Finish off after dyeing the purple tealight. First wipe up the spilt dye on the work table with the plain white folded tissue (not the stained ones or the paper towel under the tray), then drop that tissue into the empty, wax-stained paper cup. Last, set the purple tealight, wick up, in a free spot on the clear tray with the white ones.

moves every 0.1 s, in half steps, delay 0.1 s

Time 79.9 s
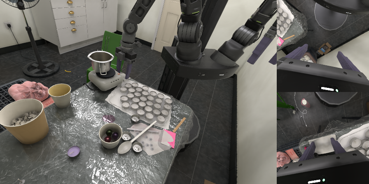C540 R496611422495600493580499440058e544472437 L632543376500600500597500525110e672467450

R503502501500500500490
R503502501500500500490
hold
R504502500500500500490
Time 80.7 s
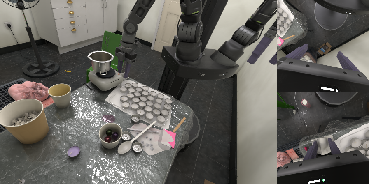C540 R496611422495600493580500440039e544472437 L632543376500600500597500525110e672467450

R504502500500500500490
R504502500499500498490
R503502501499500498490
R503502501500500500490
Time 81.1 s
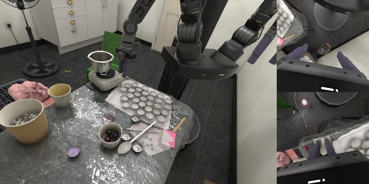C540 R496611422495600493580499440021e544472437 L632543376500600500597500525110e672467450

R503502501500500500490
R503502501500500500493
R503502501500500500494
hold
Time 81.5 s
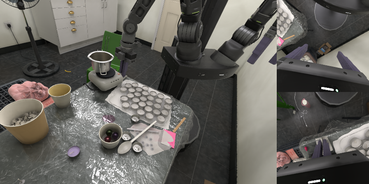C540 R496611422495600493580500440005e544472437 L632543376500600500597500525110e672467450

hold
hold
R503502501500500500490
hold
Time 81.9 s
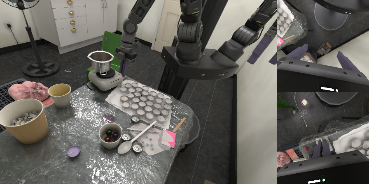C540 R496611422495600493580500440005e544472437 L632543376500600500597500525110e672467450

R506500501
R508486505
R508468509
R509448511
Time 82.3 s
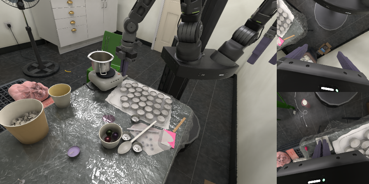C540 R496609422495600493580500440004e545472439 L632543376500600500597500525110e672467450

R509440511
R508450512500500500500
R505464508
R502480503
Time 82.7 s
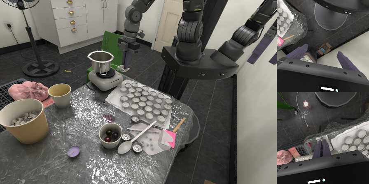C540 R498598425495600493580500440004e554468451 L632543376500600500597500525110e672467450

hold
hold
hold
R512480490500496500500
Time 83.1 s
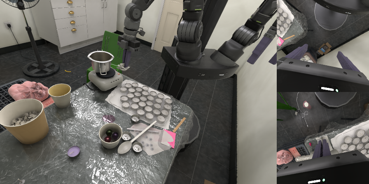C540 R498596425495600493580500440004e555467453 L632543376500600500597500525110e672467450

R523460476502494499500
R528446458503492498500
R528442439503488498500
R515460419503488498500
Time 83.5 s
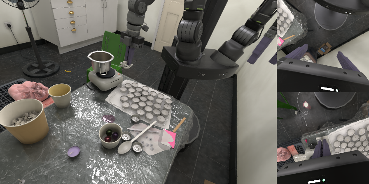C540 R502587417496600494583500445004e560467457 L632543376500600500597500525110e672467450

R502484404502490499500
R492504398501492497500
R486512397501494497500
R483516399500494500500
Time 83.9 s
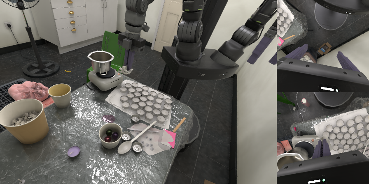C540 R502584396498600497587500451004e555467449 L632543376500600500597500525110e672467450

R481518400498494501500
R481522403498494501500
R479524404500494500500
R478524402500494500500
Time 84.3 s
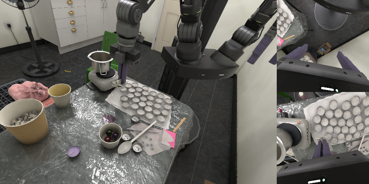C540 R497589374499600497589500455004e545473431 L632543376500600500597500525110e672467450

R476528404501492502500
R479536411501490502500e468556428
R479546423500488500500
R483558454500490500500
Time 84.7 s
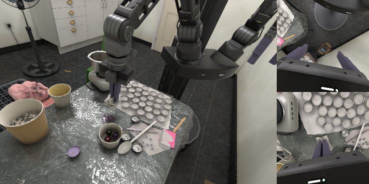C540 R492597353500600500592500461004e538484413 L632543376500600500597500525110e672467450

R491566482500492500500
R496552498
R499534503
R499516503
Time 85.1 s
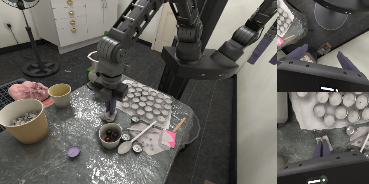C540 R490609348500600500594500465004e534494404 L632543376500600500597500525110e672467450

hold
hold
R484498501
R470498498
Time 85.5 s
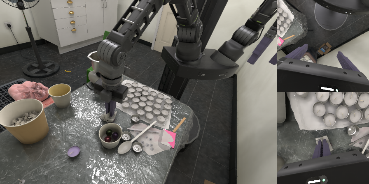C540 R490610348500600500594500465004e533495404 L632543376500600500597500525110e672467450

R472500489
R483498480
R497498473
R512500471
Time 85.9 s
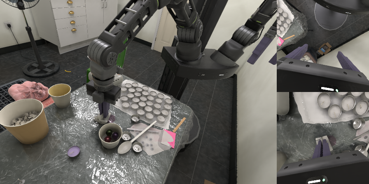C540 R484610345500600500594500465004e531499401 L632543376500600500597500525110e672467450

R527498476
R538498485
R540498496
R536498508
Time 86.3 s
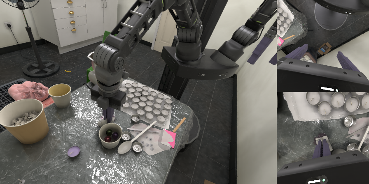C540 R490610340500600500594500465004e533500399 L632543376500600500597500525110e672467450

R526498519
R516498528
R499498532
R484498531
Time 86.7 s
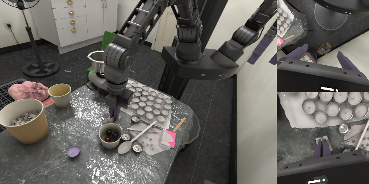C540 R495610344500600500594500465004e535495401 L632543376500600500597500525110e672467450

R471498526
R466500517
R464498504
R467498493
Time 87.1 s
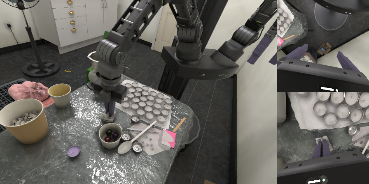C540 R488611348500600500594500465004e533495403 L632543376500600500597500525110e672467450

R479500482
R492498477
R508498471
R522498472
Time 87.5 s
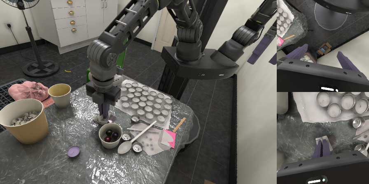C540 R484610344500600500594500465004e531500401 L632543376500600500597500525110e672467450

R533498481
R540498491 L502498503
R538498504
R533498514
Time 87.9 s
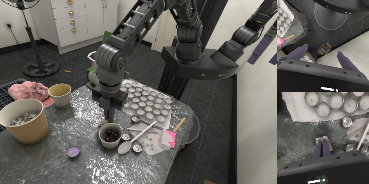C540 R492611340500600500594500465004e534499399 L632543376500600500597500525110e672467450

R518498524
R505498530
R489498531
R478498528
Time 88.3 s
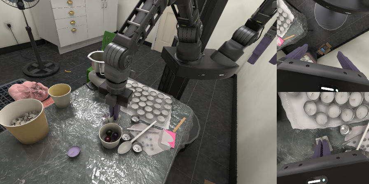C540 R495610345500600500594500465004e535495402 L632543376500600500597500525110e672467450

R468498520
R463498509
R467500497
R474498486
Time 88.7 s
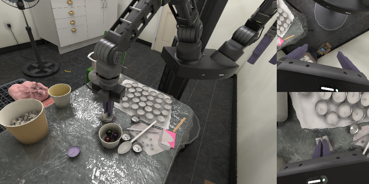C540 R487610348500600500594500465004e533496403 L632543376500600500597500525110e672467450

R486498478
R500498474
R516498473
R528498477
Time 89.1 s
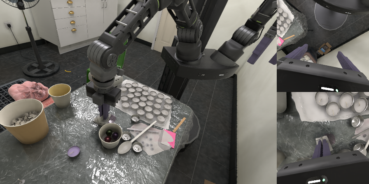C540 R485610343500600500594500465004e532500400 L632543376500600500597500525110e672467450

R537498488
R539498499
R534498509
R525498520
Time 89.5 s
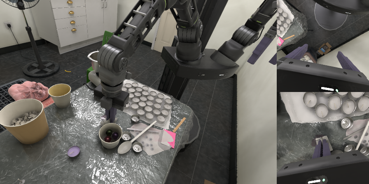C540 R493610340500600500594500465004e534498399 L632543376500600500597500525110e672467450

R511498529
R498498530
R483500530
R471498526
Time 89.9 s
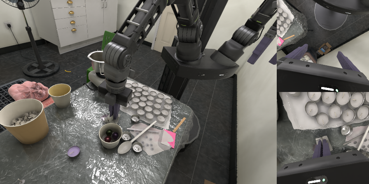C540 R494610345500600500594500465004e535495402 L632543376500600500597500525110e672467450

R465498515
R466498503
R478498500
hold
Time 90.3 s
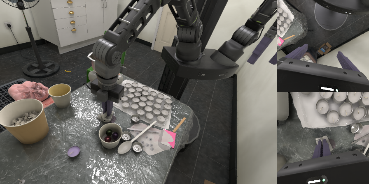C540 R486610348500600500594500465004e533496403 L632543376500600500597500525110e672467450

hold
R493498493
R488498481
R495498474
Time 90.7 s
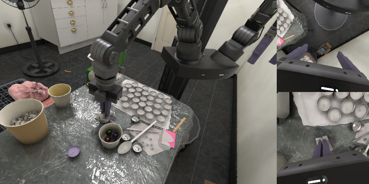C540 R485610346500600500594500465004e532498402 L632543376500600500597500525110e672467450

R509498473
R524498478
R534498483
R538498492
